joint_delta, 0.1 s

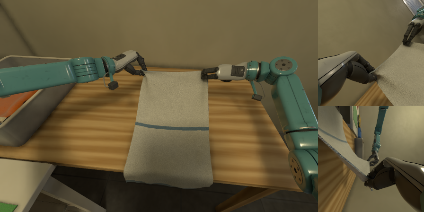R joints 62 20 -15 66 97 -76 -112, 668 -126 183, 62 56 -55, -40 83 40, 0, tips 16 39 125, 22 51 126, 5 50 125. L joints 99 48 -98 95 25 -10 73, 670 121 189, 44 -45 -78, -68 39 -61, 0, tips 14 -39 125, 22 -50 126, 5 -53 126. Torso joints 220. Base. Head 6 46. Camera 185 8 495, 69 7 -72, 10 -99 0

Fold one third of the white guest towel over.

Rt503532485i497479490m500490495 L500501500500500500500500t505468485i496521489m500512493 E500500
